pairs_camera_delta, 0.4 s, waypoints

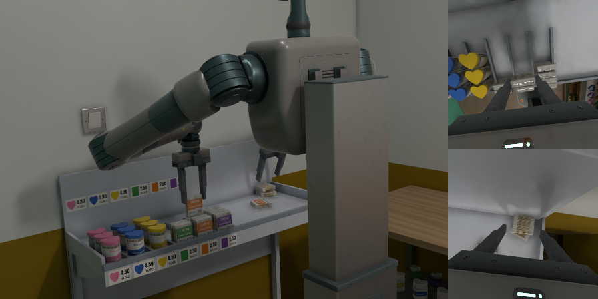R 188 110 2243, -16 82 55, 82 -20 54, 94. L -106 167 1807, 5 98 19, 81 -15 56, 66. Base. Camera 630, -5 -98 -19

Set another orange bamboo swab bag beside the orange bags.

R: position x=-4 y=+42 z=+22 rotation rx=-0.3 ry=+0.2 rz=-0.8 | L: position x=+7 y=+63 z=+6 rotation rx=+0.4 ry=+0.0 rz=+0.2 grip=-2 | base forward=+0 left=+0 turn_left=+0.0
